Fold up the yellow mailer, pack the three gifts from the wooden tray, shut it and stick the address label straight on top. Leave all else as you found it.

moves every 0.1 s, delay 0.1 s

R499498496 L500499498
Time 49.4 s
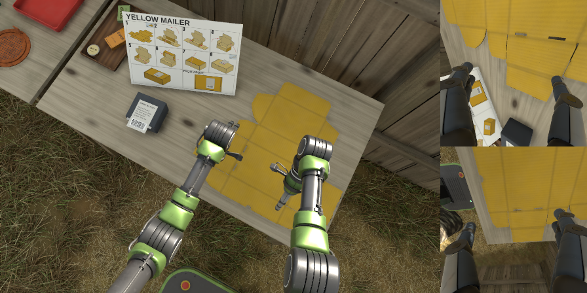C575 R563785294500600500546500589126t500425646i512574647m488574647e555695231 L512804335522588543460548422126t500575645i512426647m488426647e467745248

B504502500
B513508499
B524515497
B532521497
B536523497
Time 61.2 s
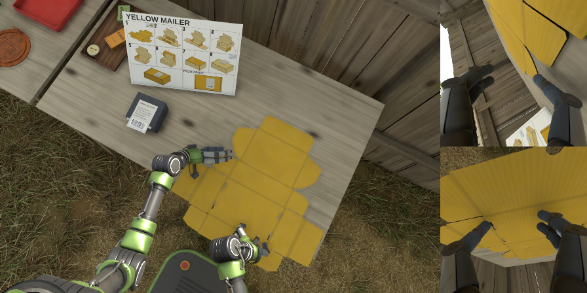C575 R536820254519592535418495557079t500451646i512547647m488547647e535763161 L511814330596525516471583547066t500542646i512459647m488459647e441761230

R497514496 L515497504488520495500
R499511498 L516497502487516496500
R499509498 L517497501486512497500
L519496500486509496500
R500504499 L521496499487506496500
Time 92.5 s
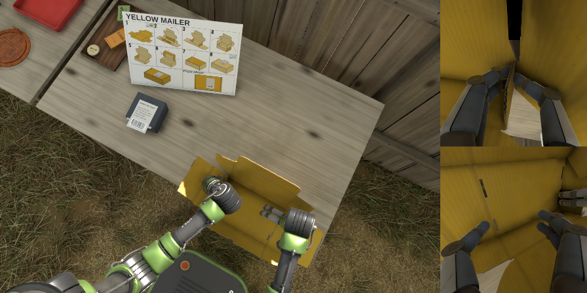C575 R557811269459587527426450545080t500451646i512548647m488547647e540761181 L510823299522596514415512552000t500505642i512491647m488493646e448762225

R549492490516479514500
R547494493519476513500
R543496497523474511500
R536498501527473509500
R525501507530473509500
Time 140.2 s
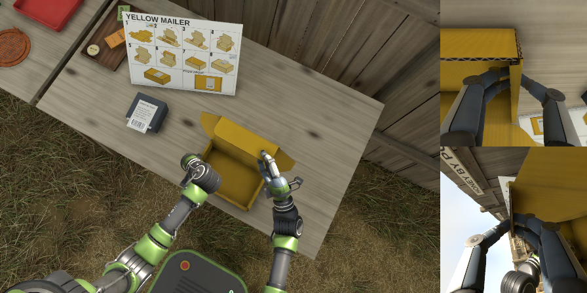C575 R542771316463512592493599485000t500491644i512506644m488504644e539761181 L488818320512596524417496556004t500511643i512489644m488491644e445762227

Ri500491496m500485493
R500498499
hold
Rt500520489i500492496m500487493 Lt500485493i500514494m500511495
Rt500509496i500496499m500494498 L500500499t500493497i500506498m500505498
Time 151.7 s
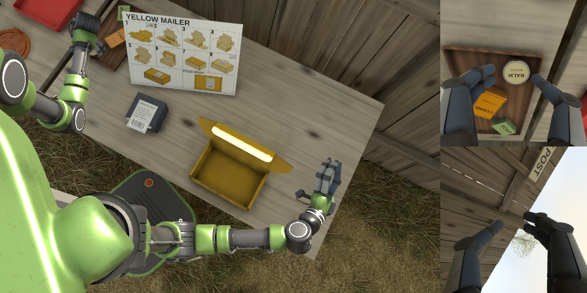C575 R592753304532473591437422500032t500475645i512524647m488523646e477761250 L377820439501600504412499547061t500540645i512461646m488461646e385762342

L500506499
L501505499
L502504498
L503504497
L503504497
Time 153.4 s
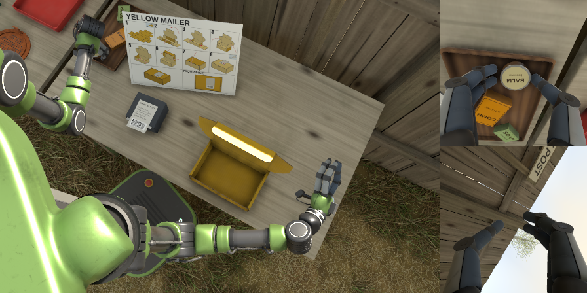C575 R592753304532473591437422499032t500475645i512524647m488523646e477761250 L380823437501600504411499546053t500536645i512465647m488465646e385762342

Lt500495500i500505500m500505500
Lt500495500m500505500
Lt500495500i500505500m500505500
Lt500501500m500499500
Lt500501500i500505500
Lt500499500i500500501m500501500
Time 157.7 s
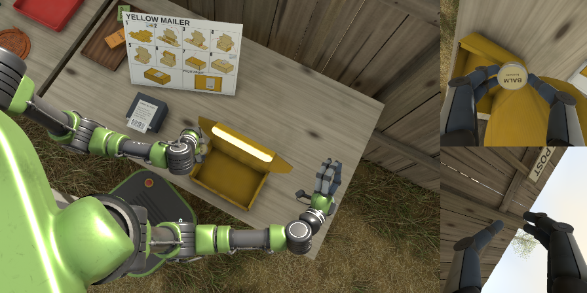C575 R592753304532473591437422500032t500475645i512524647m488523646e477761250 L495798325520598508506491599044t500530645i512469647m488469646e404760326

L565505455500523508500
L566505457499524510500
L567503457498524510500
L564502459497523510500
L546500471497517507500
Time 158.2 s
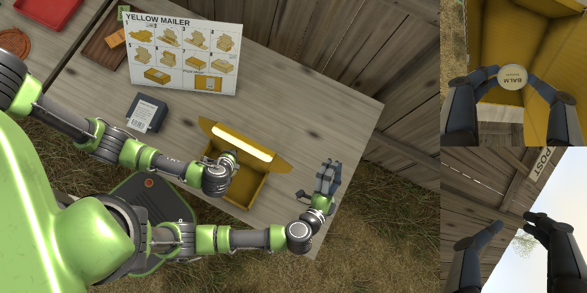C575 R592753304532473591437422500032t500475645i512524647m488523646e476761250 L521801307508600503537495593044t500530645i512469647m488469646e431748316

L525499484
hold
hold
hold
hold
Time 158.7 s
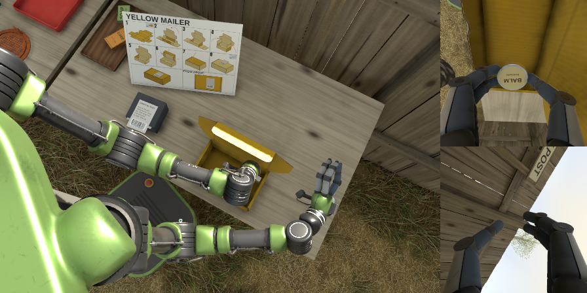C575 R592753304532473591437422499032t500475645i512524647m488523646e476761250 L530801301503600500548499588044t500530645i512469647m488469646e438744313

L501507499
L501516497
L501529497
L500539497
L499544498
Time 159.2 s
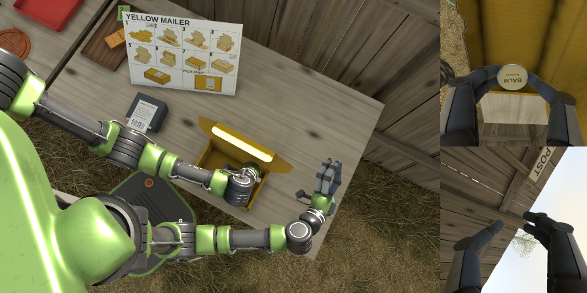C575 R592753304532473591437422499032t500475645i512524647m488523646e476761250 L531805300504600499548499588044t500530645i512469647m488469646e439743313

L499543499
L499535500
L499526500
L498517500
L498509500
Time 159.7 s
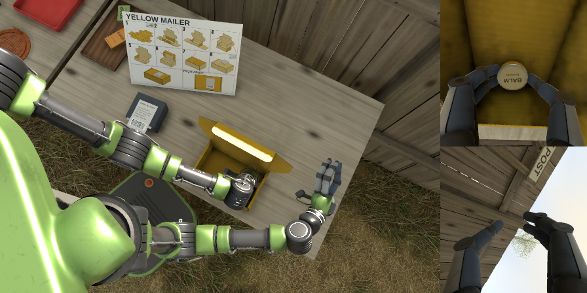C575 R592753304532473591437422499032t500475645i512524647m488523646e476761250 L531821300503600500548499588044t500530645i512469647m488469646e443739311

L498505500
hold
hold
hold
hold
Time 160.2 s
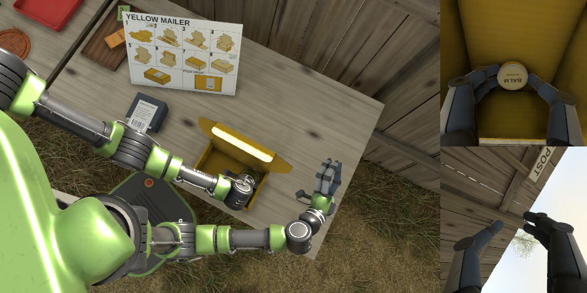C575 R592753304532473591437422499032t500475645i512524647m488523646e476761250 L531824300504600499548499588044t500530645i512469646m488469646e444738311

Lt500496499i500503499m500504499
Lt500499500i500500501m500500501
Lt500501500i500498500m500498500
L498500500t500503500i500497500m500497500
Lt500504500i500496500m500496500
Lt500508500i500492500m500494500
Li500491501
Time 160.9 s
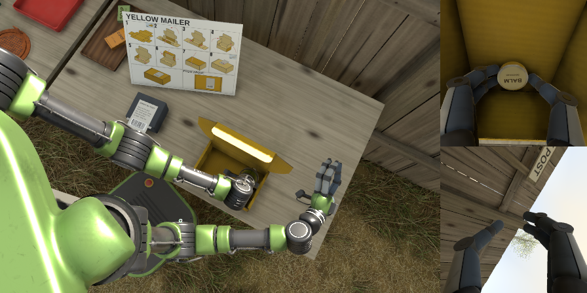C575 R592753304532473591437422499032t500475645i512524647m488523646e476761250 L531824300504600499548499588049t500533645i512468646m488466647e444738311

Lt500504500i500491501
Li500492501m500497500
Li500492500m500499500
hold
L498499500
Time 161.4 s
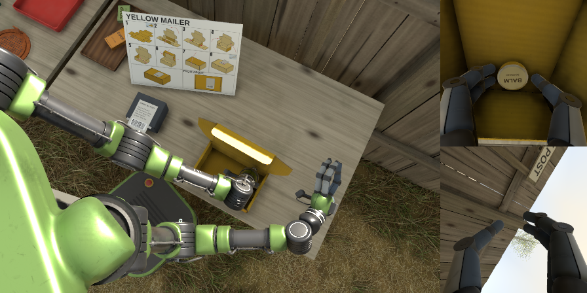C575 R592753304532473591437422499032t500475645i512524647m488523646e476761250 L531824300503600499548499588061t500539645i512461646m488461647e444738311

L498496500
L498490500i500497501
L499478500i500502501
L499464500i500505500
L498452501
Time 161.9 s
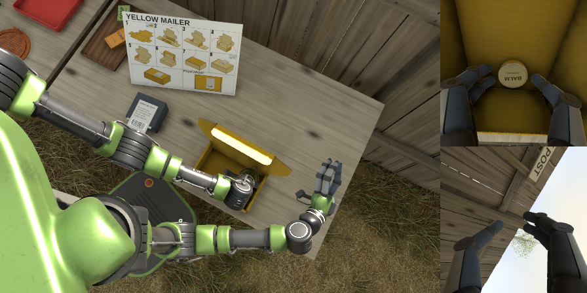C575 R592753304532473591437422499032t500475645i512524647m488523646e476761250 L531820300504600499548499588063t500539645i512457647m488461647e442740312

L498444500
L492440497499498495500i500502500
L482438491496493487500
L470437487492488479500
L461432489485482472500
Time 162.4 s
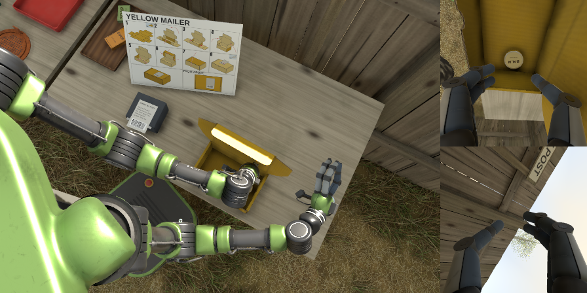C575 R592753304532473591437422499032t500475645i512524647m488523646e476761250 L530800299509600498546497589061t500539645i512461647m488461647e435745313

L457427494477479469500
L457422504471477468500
L460421514468476469500
L464423527467475471500
L470427539468473474500
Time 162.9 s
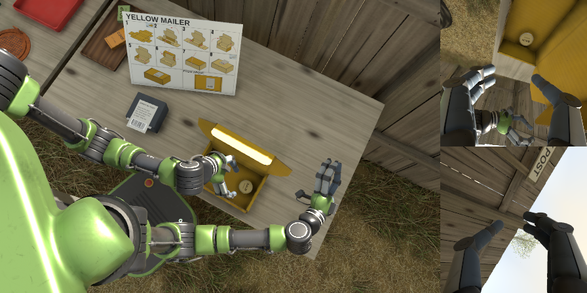C575 R592753304532473591437422499032t500475645i512524647m488523646e476761250 L515768298554581477518515597061t500539645i512462647m488461647e407759323

L478436556469469477500
L486446571469466480500
L492460586469462483500
L496471596468459485500
L497482605467456487500
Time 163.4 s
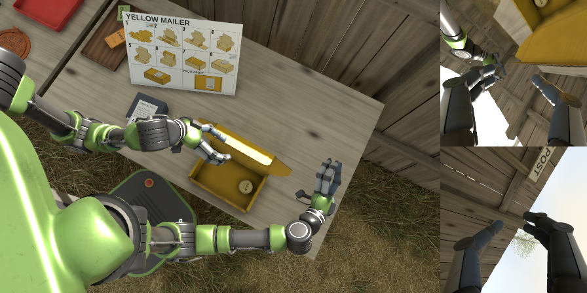C575 R592753304532473591437422499032t500475645i512524647m488523646e477761250 L509746319583552479490551586061t500539645i512462647m488461647e398762329

L497489610467455488500
L494494614467455488500
L490498616468454487500
L485500617469454486500
L479501616469455485500
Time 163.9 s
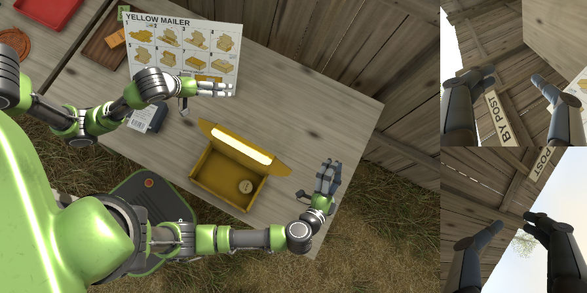C575 R592753304532473591437422499032t500475645i512524647m488523646e477761250 L508741368593533518463587532061t500539645i512462647m488461647e398761336

L472501614469456485500
L466502612469457484500
L459503609469457483500
L452505605469458481500
L445507599468459480500
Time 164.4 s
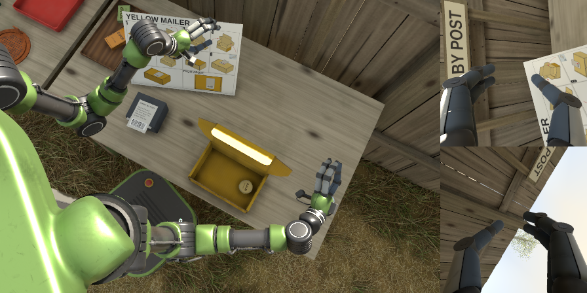C575 R592753304532473591437422499032t500475645i512524647m488523646e476761250 L497741410579531554478595478061t500539645i512462647m488461647e402760344

L440510594467459480500
L436516588466458480500
L432524582465457481500
L429536574464457482500
L426548566464458485500
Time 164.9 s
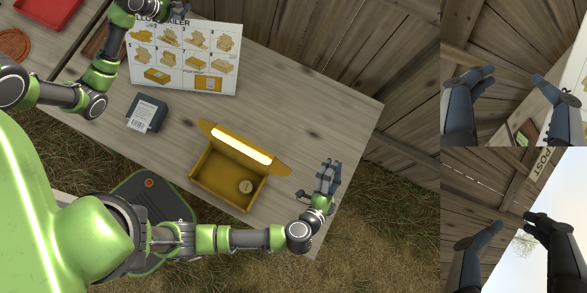C575 R592753304532473591437422499032t500475645i512524647m488523646e476761250 L474747448550543575528574439061t500539645i512462647m488461647e401757358

L424560557464459488500
L422569549464459490500
L422576541463459491500
L421579535463458491500
L421582529464457491500
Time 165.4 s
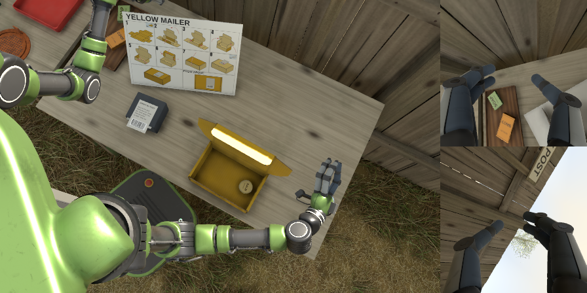C575 R592753304532473591437422499032t500475645i512524647m488523646e476761250 L443771472519574565574532441061t500539645i512462647m488461647e395754369

L420582524464455491500
L419582519465452492500
L426574513469455493500
L448551507479468496500
L472526502
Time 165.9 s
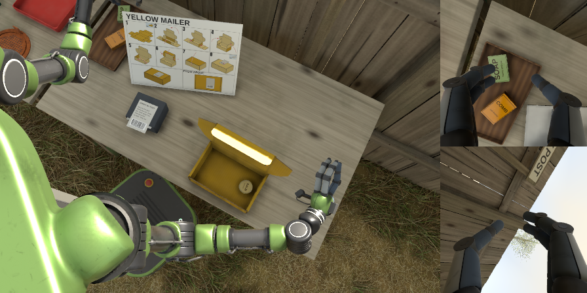C575 R591753304532474591437422500032t500475645i512524647m488523646e476761250 L411805481501596526599502490061t500539645i512462647m488461647e387748382

hold
hold
hold
hold
L499509500
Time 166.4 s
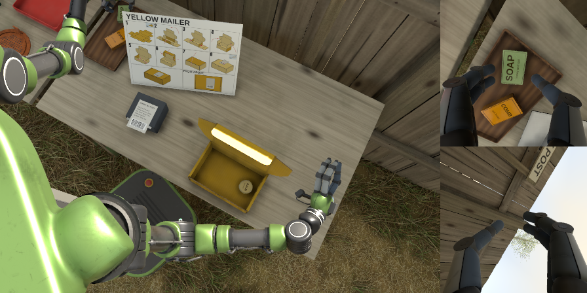C575 R592753304532473591437422499032t500475645i512524647m488523646e476761250 L404812482499599517600500504061t500539645i512462647m488461647e385746386

L498518501
L497525502
L497525502
L497522501
L498517500
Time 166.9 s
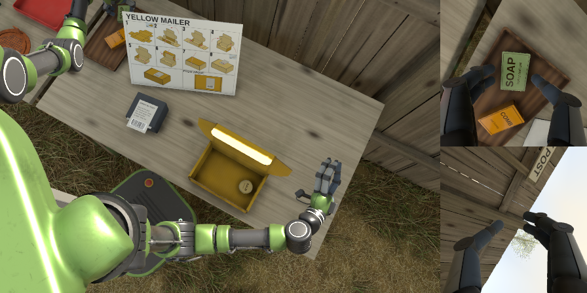C575 R591753304532474591437422500032t500475645i512524647m488523646e476761250 L404819483499599517600500504061t500539645i512462647m488461647e385744388

hold
hold
L500501499
hold
hold
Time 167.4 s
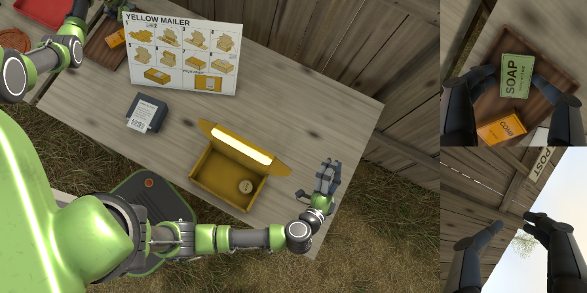C575 R591753304532473591437422499032t500475645i512524647m488523646e476761250 L403823483499598517600501504061t500539645i512462647m488461646e385743390

Lm500501500
Lt500496500i500504500m500504500
Lt500495500i500505500m500505500
Lt500495500i500505500
Lt500495500i500505500
Lt500495500i500505500m500505500
Lt500495500i500505500
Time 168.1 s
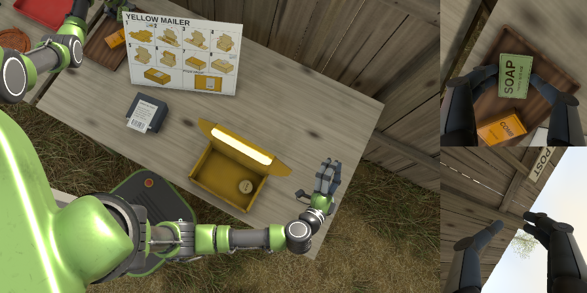C575 R591753304532473591437422499032t500475645i512524647m488523646e476761250 L403823483499598517600501504052t500534646i512467647m488462646e385743390

Lt500499500i500501500m500501500
Lt500496499i500503499m500503500
Lt500493498i500506498m500505499
Lt500491498i500508499m500507500
L500500498i500508499
